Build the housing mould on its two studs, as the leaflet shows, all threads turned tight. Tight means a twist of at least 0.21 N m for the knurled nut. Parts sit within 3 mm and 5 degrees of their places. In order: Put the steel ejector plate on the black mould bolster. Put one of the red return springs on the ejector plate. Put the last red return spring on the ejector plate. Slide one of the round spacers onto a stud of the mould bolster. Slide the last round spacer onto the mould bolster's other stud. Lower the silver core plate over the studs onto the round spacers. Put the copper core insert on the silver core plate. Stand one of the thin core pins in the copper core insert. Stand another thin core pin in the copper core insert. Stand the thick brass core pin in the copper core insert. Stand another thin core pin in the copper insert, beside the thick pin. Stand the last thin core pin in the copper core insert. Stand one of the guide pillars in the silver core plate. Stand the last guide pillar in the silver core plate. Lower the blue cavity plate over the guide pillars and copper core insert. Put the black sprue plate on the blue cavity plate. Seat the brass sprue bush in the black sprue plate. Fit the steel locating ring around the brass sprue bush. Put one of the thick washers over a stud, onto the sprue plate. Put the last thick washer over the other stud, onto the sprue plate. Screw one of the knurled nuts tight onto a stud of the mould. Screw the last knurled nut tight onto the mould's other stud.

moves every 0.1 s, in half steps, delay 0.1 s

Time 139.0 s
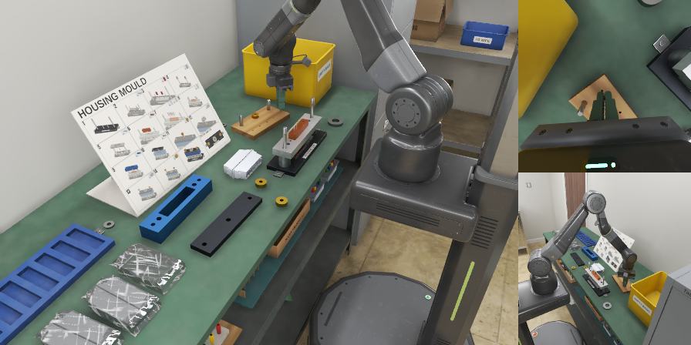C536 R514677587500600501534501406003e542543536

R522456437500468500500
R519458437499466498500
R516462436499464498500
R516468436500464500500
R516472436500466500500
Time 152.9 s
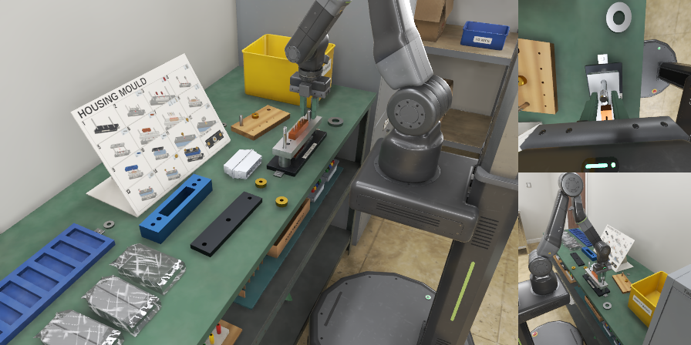C536 R534670555501600502588500453024e554529517

R500492497
R500482497
R498468497
R492452496
R469454499
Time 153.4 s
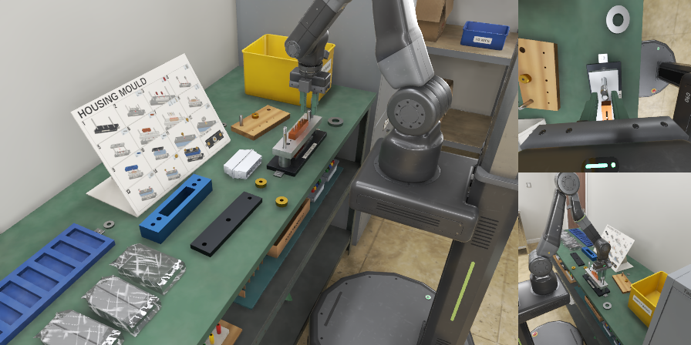C536 R533663554501600503588500453024e559526512

R434472506
R411494519
R402512531
R406520538498500501500
R408526541497500502500
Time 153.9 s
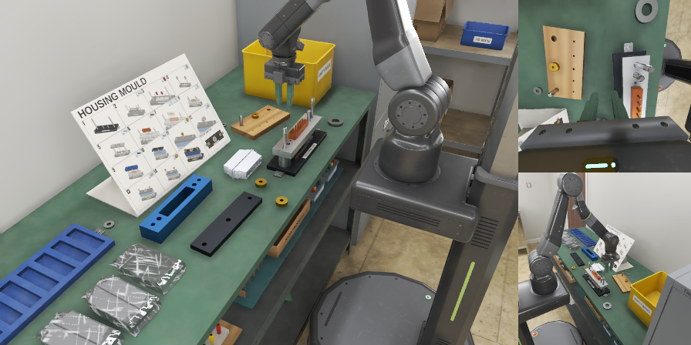C536 R510662561501600502588500453024e548531516

R410530540
R410532537
R416532533500500503500
R427530527
R445524518
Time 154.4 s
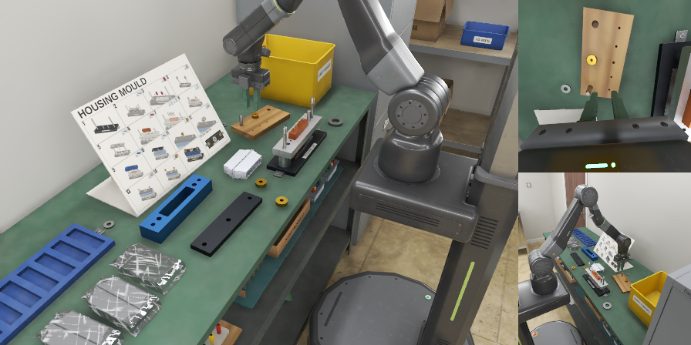C536 R486671570500600500588500453024e531545525

R465516507
R481508502
R493502501
hold
hold
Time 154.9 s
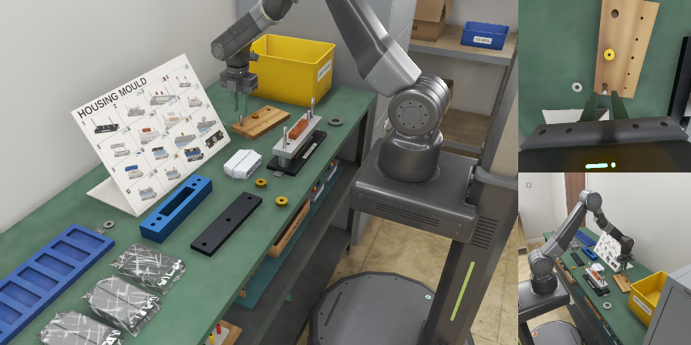C536 R481673572500600500588500453024e527548526

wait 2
R503508500
R504518499497500500500
R504530499
R502536499
R502530499
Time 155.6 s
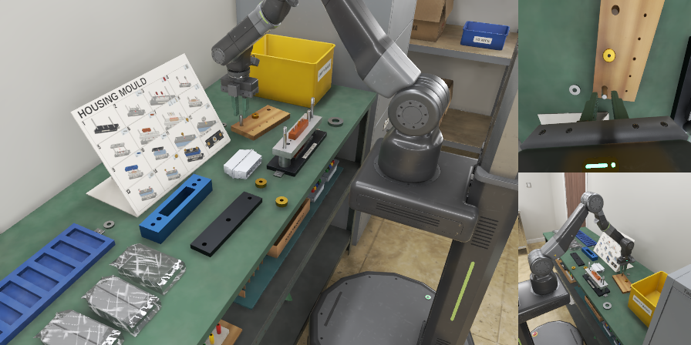C536 R481680572500600499588499453024e524552528

R502518499
R502506499
hold
R502500499500500500477
hold
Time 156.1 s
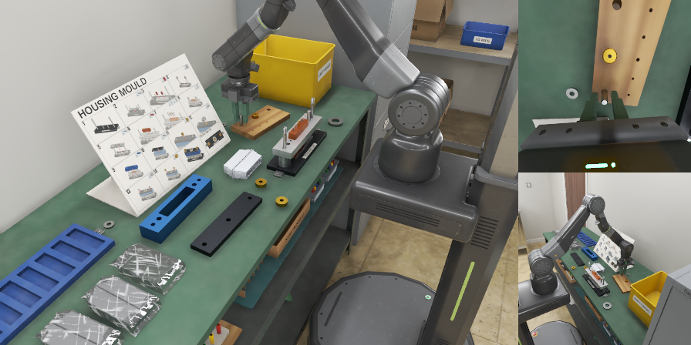C536 R481682572500600499588499453024e523553529

R502498499
hold
hold
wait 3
R502496499
R502488499
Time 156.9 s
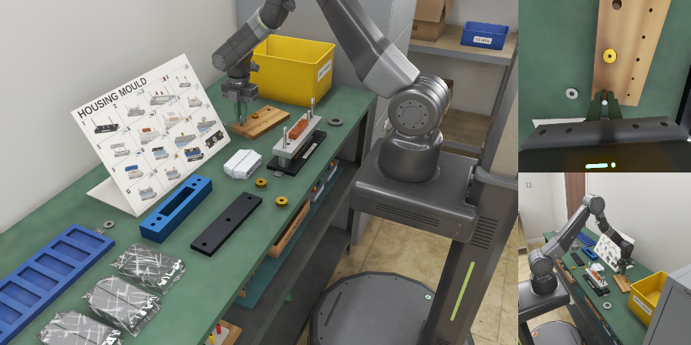C536 R481682572500600499588499453011e523553529

R502480499
R505470493
R510462484
R524458463
R535456444
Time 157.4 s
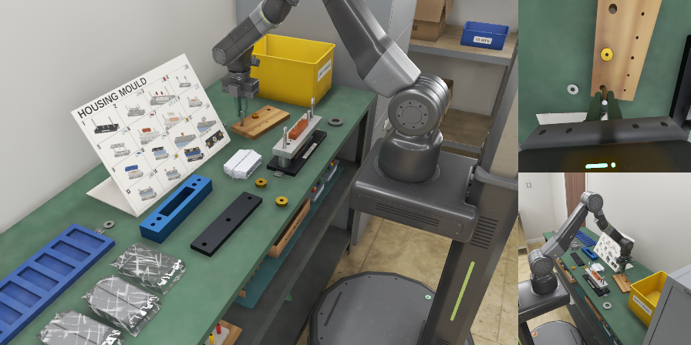C536 R483675569500600499588500453011e528547524

R543454431
R548456425
R552462421
R554466422
R555474421
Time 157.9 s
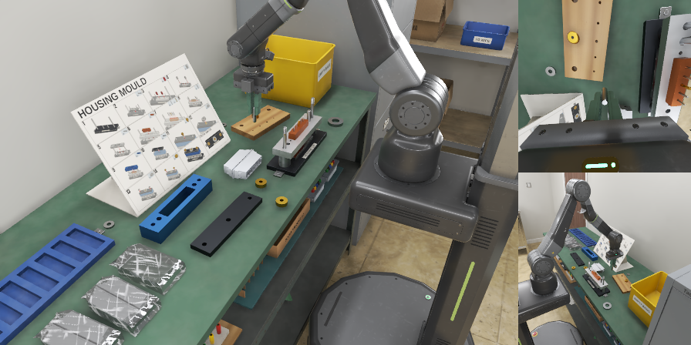C536 R495664550500600500588500453011e542533510

R558482422
R560492420
R559500423500500500500
R554506432
R544510445
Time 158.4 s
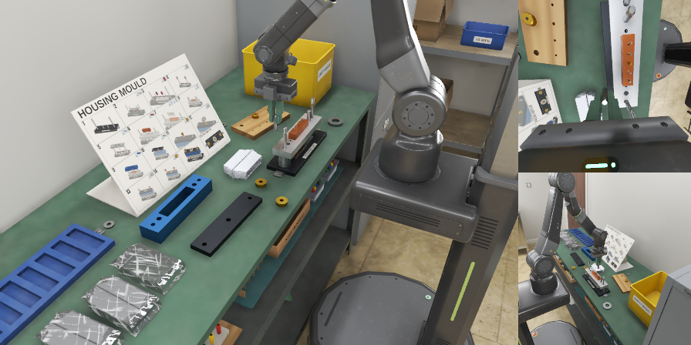C536 R511661529500600500588500453011e554525499

R530510464
R517508479
R508504491
R503500498
hold
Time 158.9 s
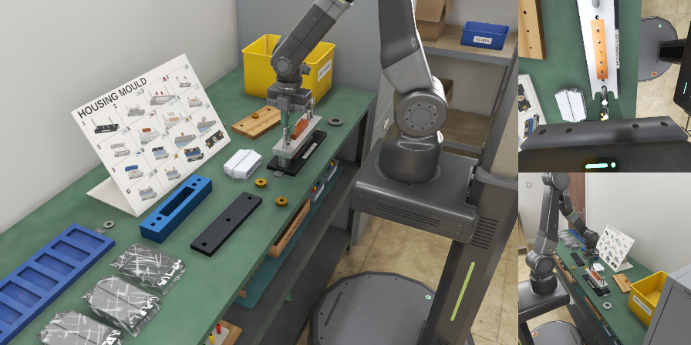C536 R517664521500600500588500453011e555525496

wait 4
R500500500
R500504500
R500508500
R500508500
R500508500
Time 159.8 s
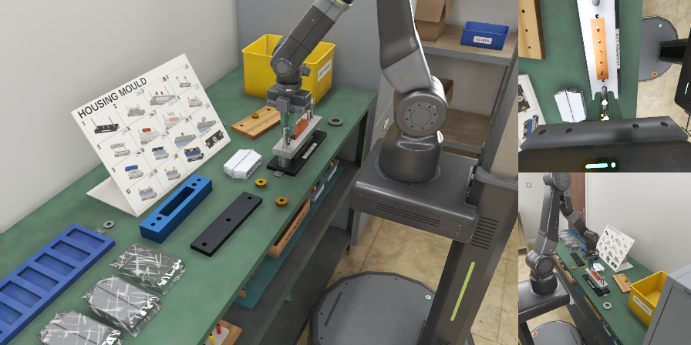C536 R517665521500600500588500453011e553525497

R500508500
R500508500
R502508499
hold
R503502500
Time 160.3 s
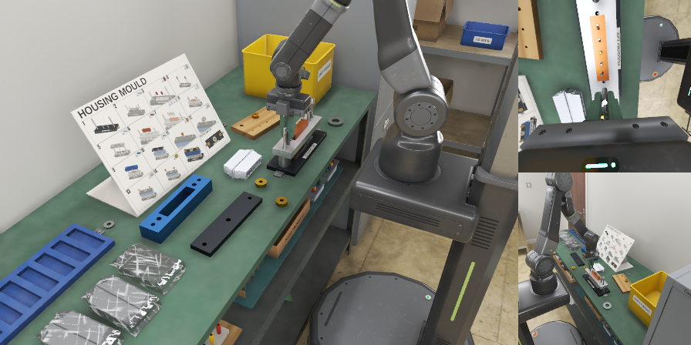C536 R516667521500600500588500453011e551526497

hold
hold
hold
R500504500
R500510500
R500510500
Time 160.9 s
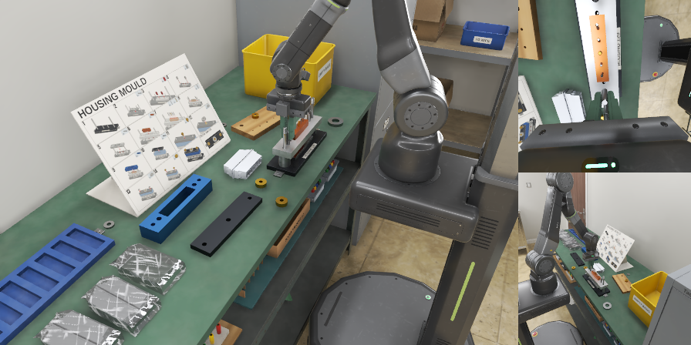C536 R516669521500600500588500453011e549527498

R502508499
hold
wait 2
R501500502500500500513
hold
hold
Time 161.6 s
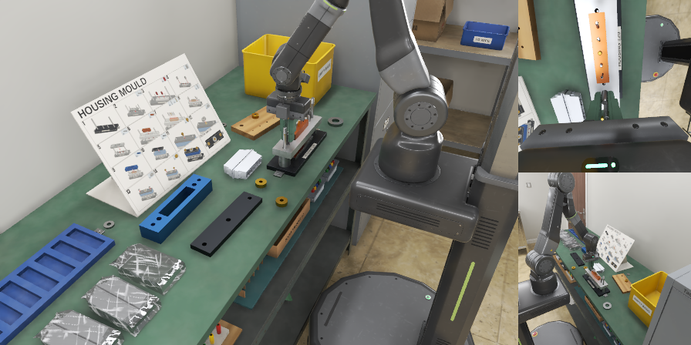C536 R516670522500600499588500453011e548528498

hold
R502500499
R502500499
R502494499
R502484499
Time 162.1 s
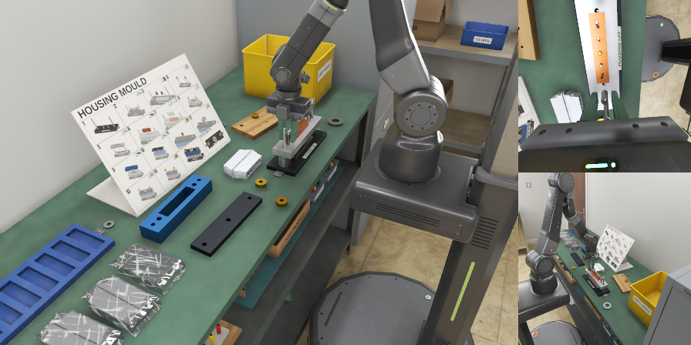C536 R516669521500600500588500453024e549527498

R502468499500500500540
R498456497500500500540
R486460483500500500540
R466476460500500500540
R446492441500500500540
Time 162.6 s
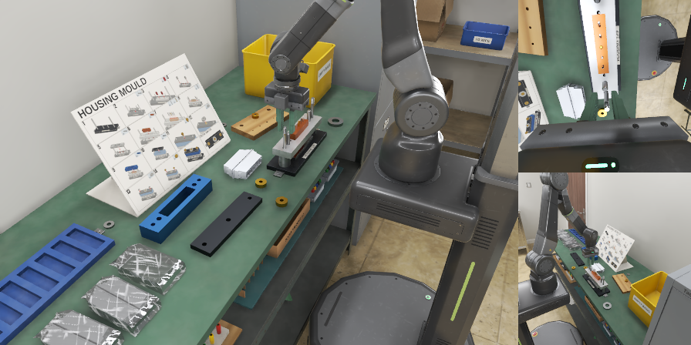C536 R513661517500600500588500453041e556524494

R433502431500500500532
R426510428
R421516432
R416520438
R413522444498498501500
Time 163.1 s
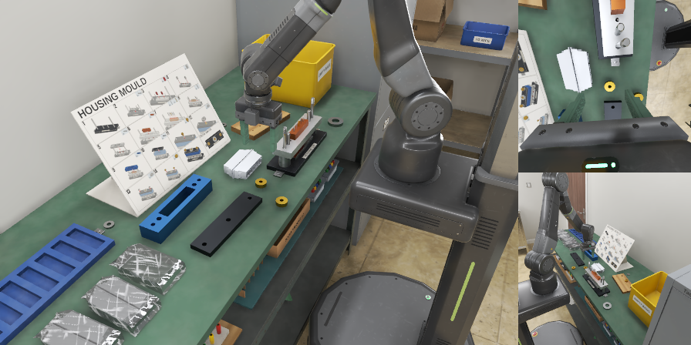C536 R492664498501600500588500453073e543529485

R412524447
R412526449
R413526451
R413526451
R412524449
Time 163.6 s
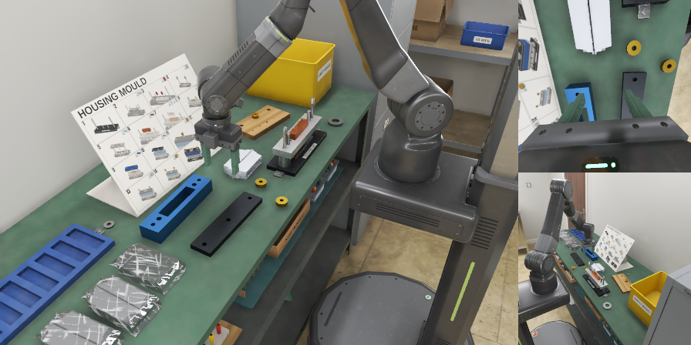C536 R467671484500600500589500454073e526541477

R414522448
R422520449
R434518455
R450514465
R467510477
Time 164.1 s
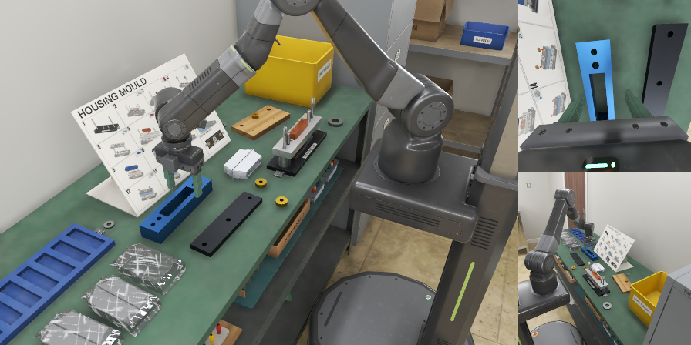C536 R447677471500600500589499454073e513554470

R486506488
R498500497
hold
R503498500
hold
hold
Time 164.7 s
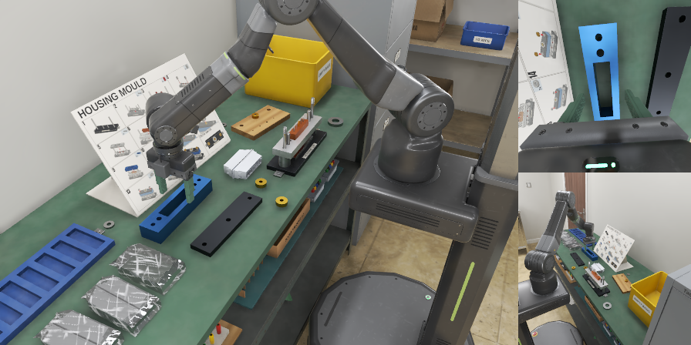C536 R444678469500600500589500454073e512556469

hold
R504496502
hold
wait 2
R501508502502498499500
R501520502
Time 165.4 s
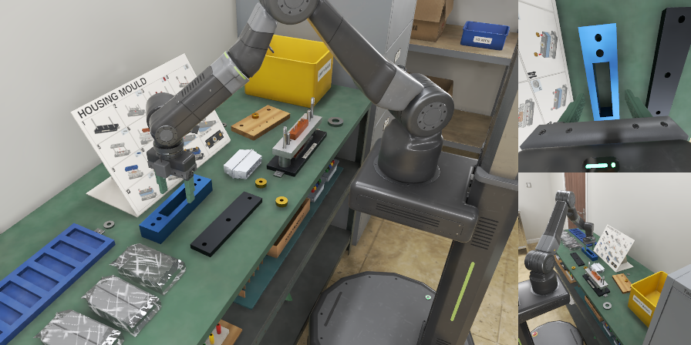C536 R445678469500600500589500454073e512556469

R500532500
R501538502
R503530500
R503518500
R503508500
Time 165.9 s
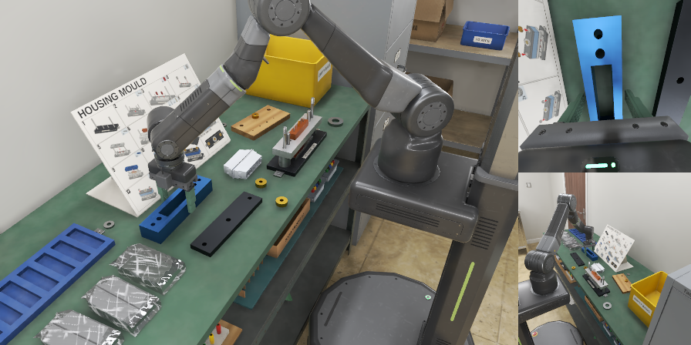C536 R444687469501600500589499455073e508561468

hold
hold
R503496500500500500460
R503498500500500500460
R501498502501500502460
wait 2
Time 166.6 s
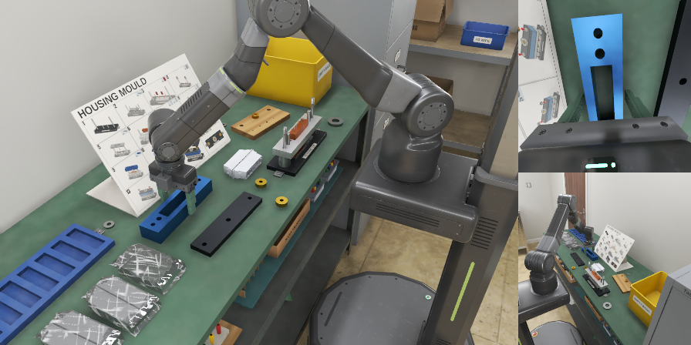C536 R444687469500600501589500455073e508561468

R503498500
hold
R503498500500500500460
R503498500500500500490
R503498500500500500490
R503496500500500500490
R504488502
R508478507
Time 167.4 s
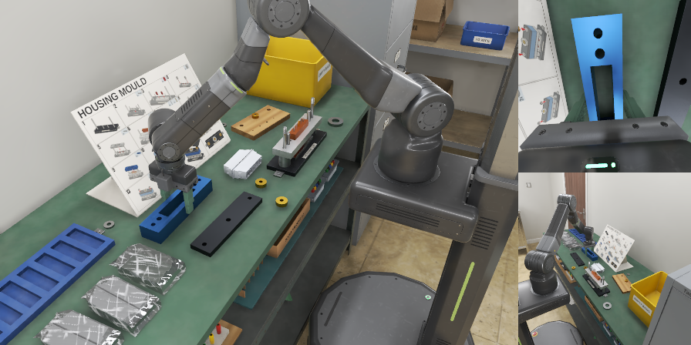C536 R445687469500600501589500455058e508561468

R520462520
R537450534
R553440548
R563440558
R568444564
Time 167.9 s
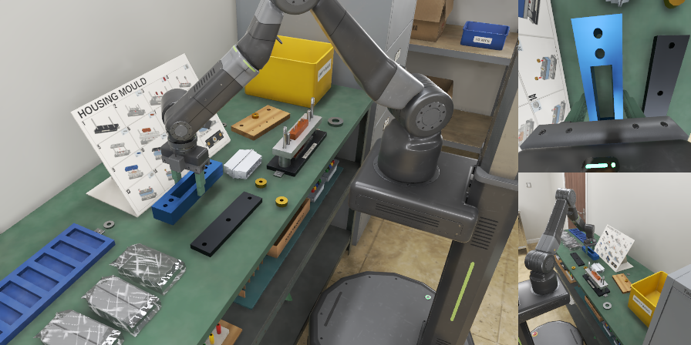C536 R455676480500600501589500455058e518548474

R567450567
R566454568
R567456569500502500500
R568460571
R567462572
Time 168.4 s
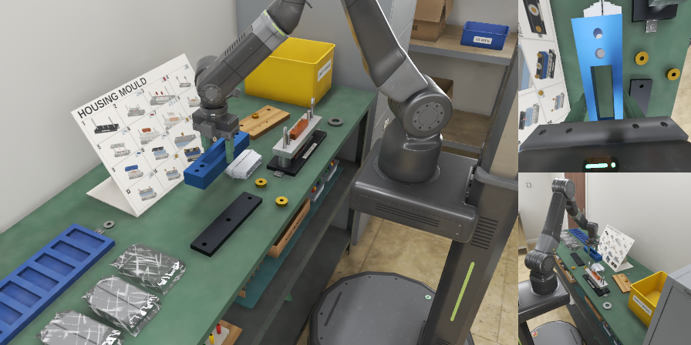C536 R473665499500600501589500454058e533536485

R567464572
R568466574
R566468575
R566470575
R568474577
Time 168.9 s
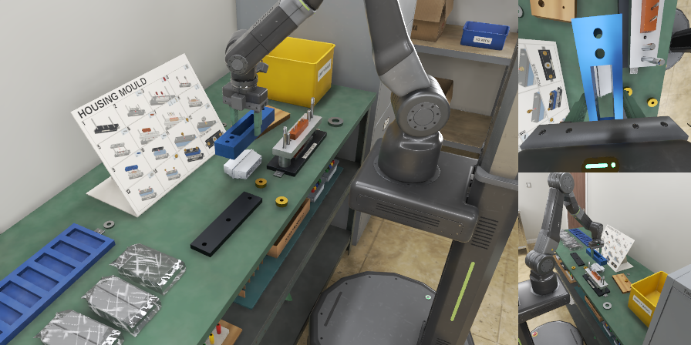C536 R491657519500600500589500454058e546528494

R566474578
R565474576
R565476576
R565476576
R566476575
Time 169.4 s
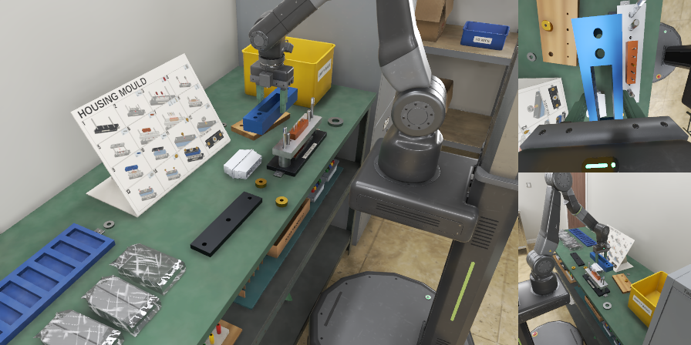C536 R509652540500600500589500454058e558524502

R559474566
R549476553
R533480535
R519486521
R507490509
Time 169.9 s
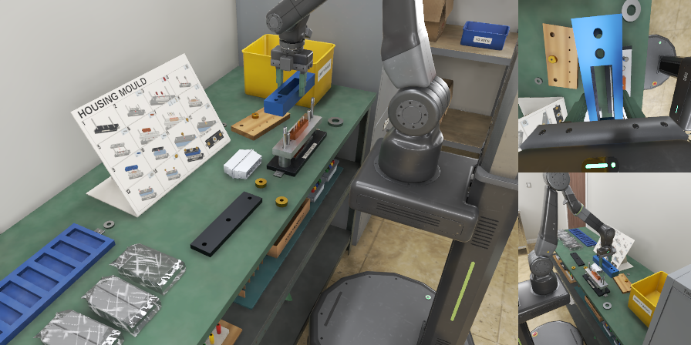C536 R521648553500600501589500454058e564523505

hold
hold
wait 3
R500494497
hold
hold
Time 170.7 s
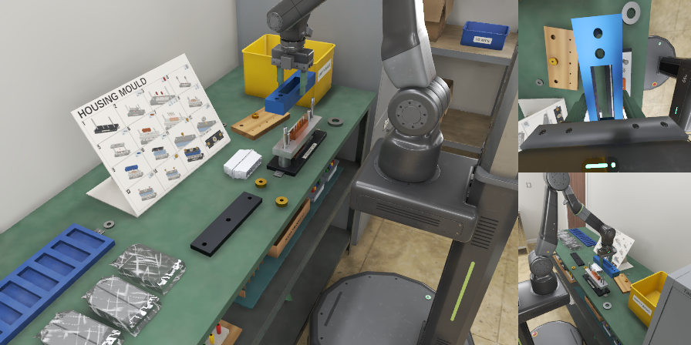C536 R520648553500600501589500454058e564523506

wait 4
R504494489
R508496478
R516498462
R521500448
R520500444497500500500
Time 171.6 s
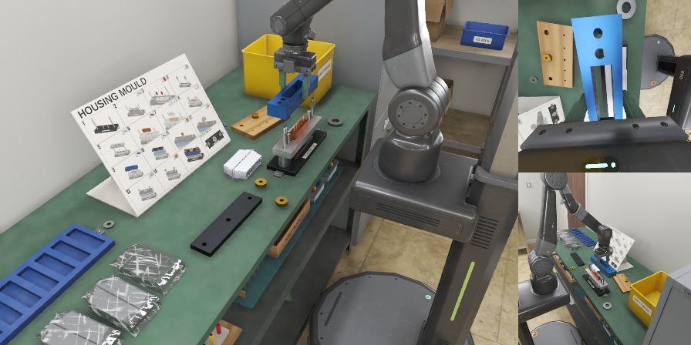C536 R523649546500600501589500454058e567522502

R516502449
R513502467
R508500484
R502496493
hold
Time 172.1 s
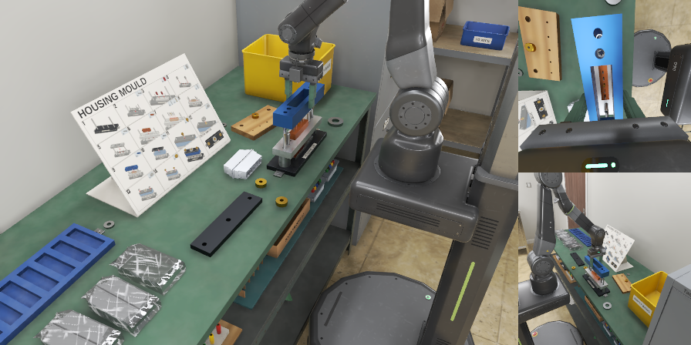C536 R526651538500600500589499454058e569521499

R502494499
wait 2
R503498500
R501502502
R501504502
R502504499
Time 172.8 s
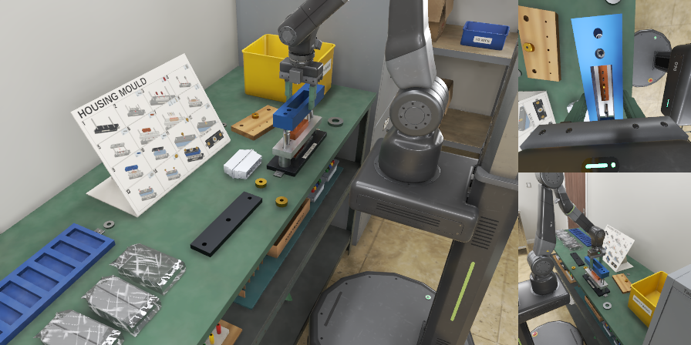C536 R526653538500600499589499454058e568521500

R502504499
R502504499
R502504499
R502504499
R502504499
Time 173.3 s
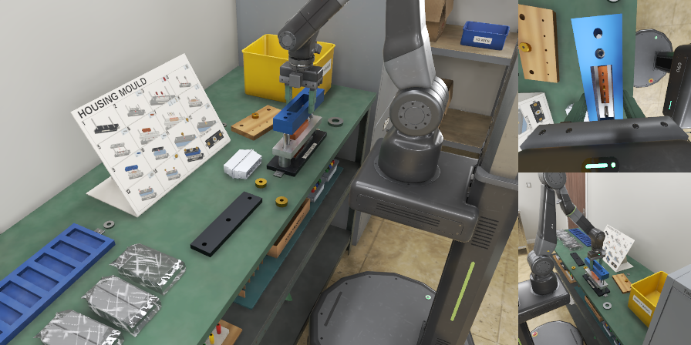C536 R526656538500600500589499454058e565522501

R502504499
R502504499
R502504499
hold
hold
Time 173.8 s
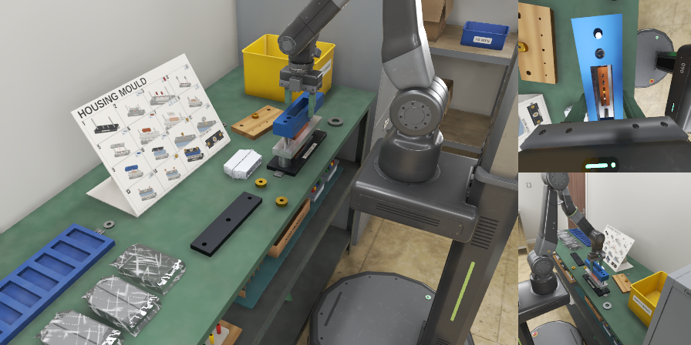C536 R526658538500600500589499454058e562523502

hold
R502500499
R502510499
R502516499
R502518499
R502526499
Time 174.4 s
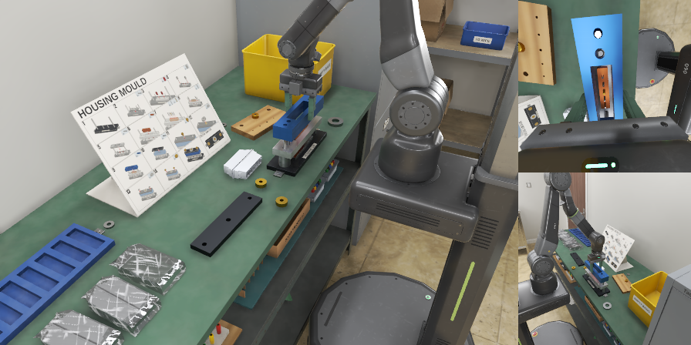C536 R526662538500600500589499454058e558525504

R502532499
R502526499
R502512499
hold
hold
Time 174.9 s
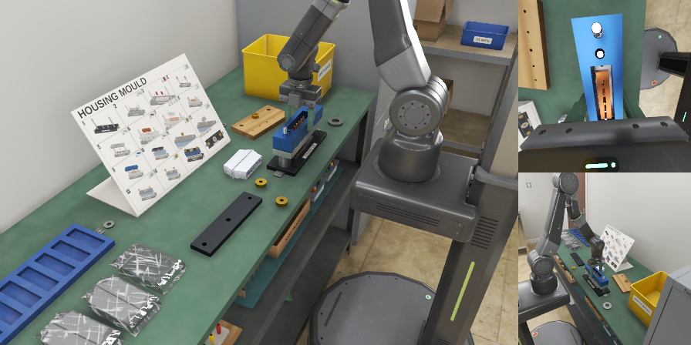C536 R526669538501600500589500454058e552528507

hold
R503500498500502500514
hold
hold
hold
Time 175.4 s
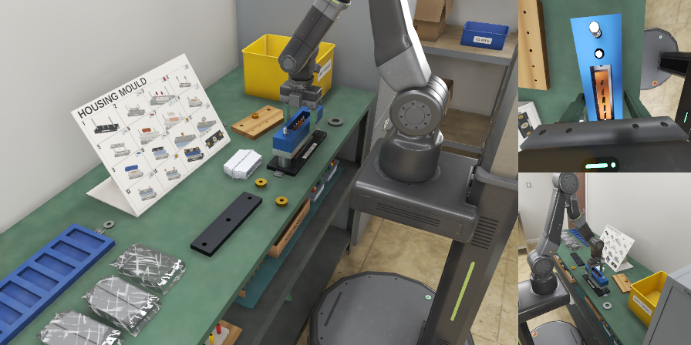C536 R526669538500600500588500453072e552527507

R500498500
R500490500
R502478499
R502460499
R499450493
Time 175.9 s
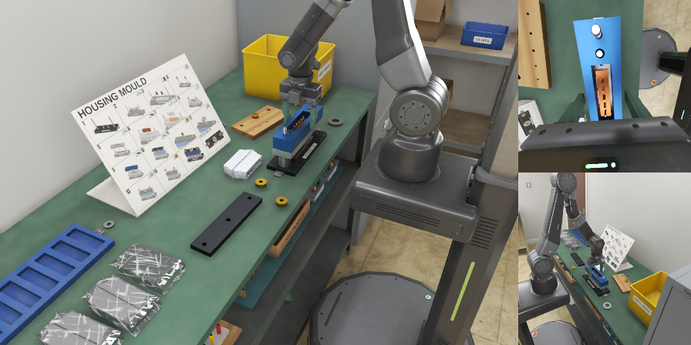C536 R526665538501600500588500453072e556525505

R487458470
R472472445
R461484424
R457492412
R454498409498500501500
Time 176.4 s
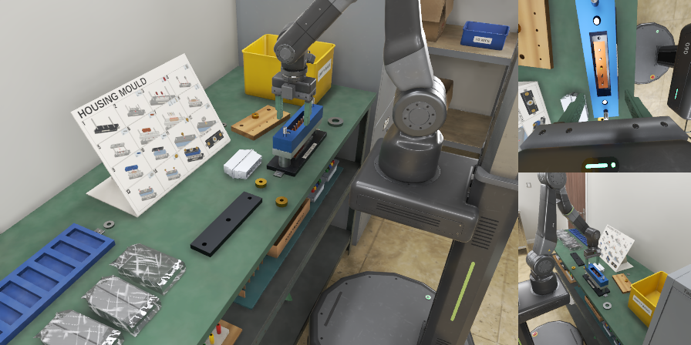C536 R518658522501600501588500453072e562522495

R451506409498502501500
R450516410498504501500
R449524413498504501500
R449530415498504501500
R447536417498504501500
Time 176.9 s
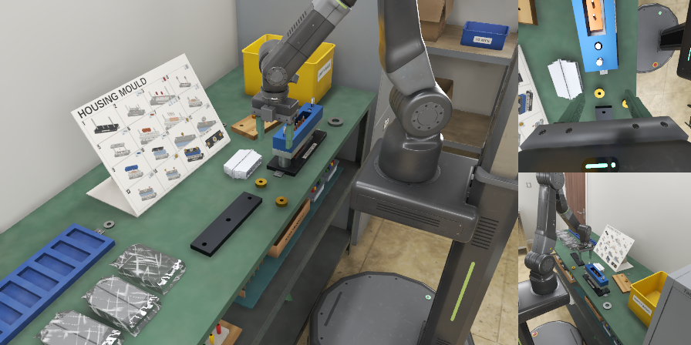C536 R504662498500600501587500451072e552526485

R447542419498504501500
R448546421497504500500
R448546424497504500500
R448546424
R448544424
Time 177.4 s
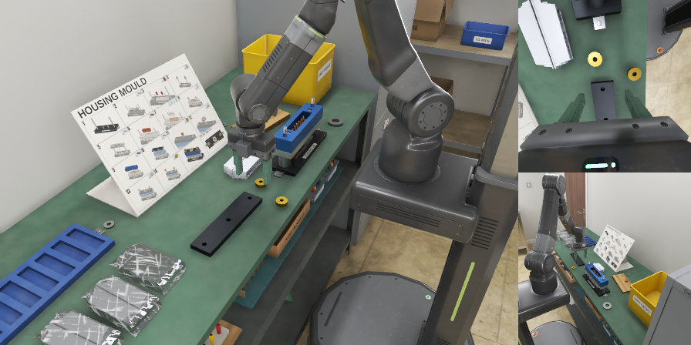C536 R489675476501600500585499448072e535536472

R448540424
R454532432
R461524444
R473514463
R484506477
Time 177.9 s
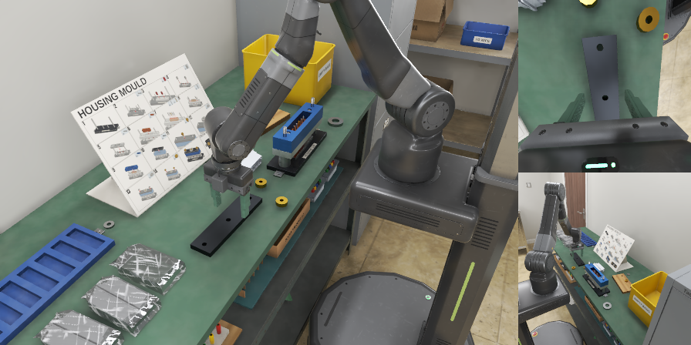C536 R478683459501600500585499448072e525545461

R494502489
hold
hold
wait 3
R502498503
hold
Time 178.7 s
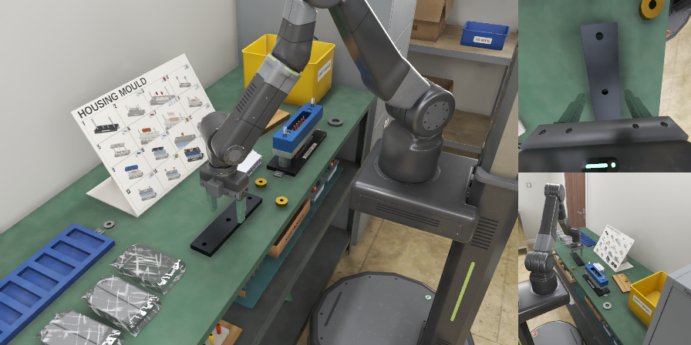C536 R477684457500600499585499448072e525546460

hold
hold
R504504502
R504512502501500502500
R503522500
R503528500
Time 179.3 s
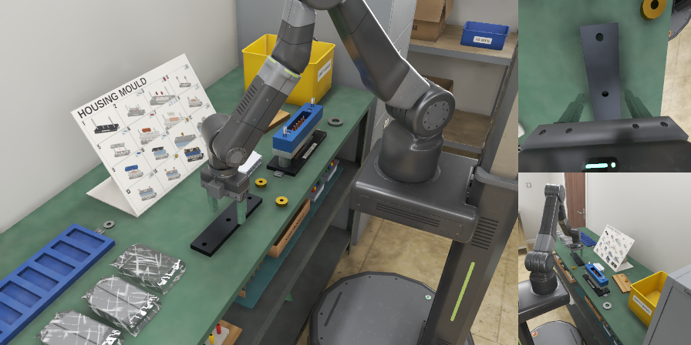C536 R477686458500600500585500448072e523547459

R503524500
R503514500
R503506500
hold
hold
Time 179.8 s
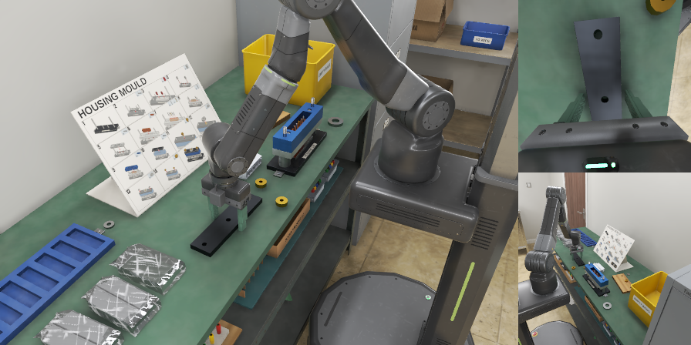C536 R477690458500600500585500448072e521550458

R501498502500500500460
R501498502500500500460
R503498500500500500460
hold
R503498500500500500460
R501498502500500500490
R501498502500500500490
R501498502500500500490
R501492502
R502482503
